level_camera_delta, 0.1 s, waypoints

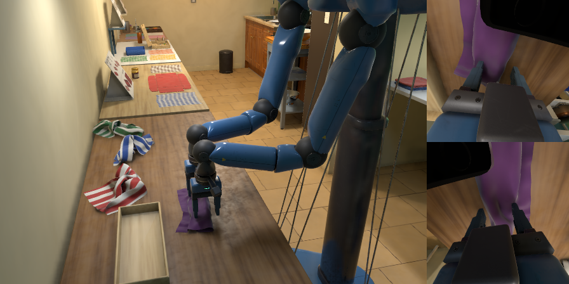R -66 710 1102, -1 100 0, -98 -1 -20, 60. L -37 710 976, 0 100 0, 98 0 20, 62. Base. Camera 1540, -1 42 91, 100 2 0

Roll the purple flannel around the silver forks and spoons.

R500480504500500500500 L500482500500499500500 B501500500
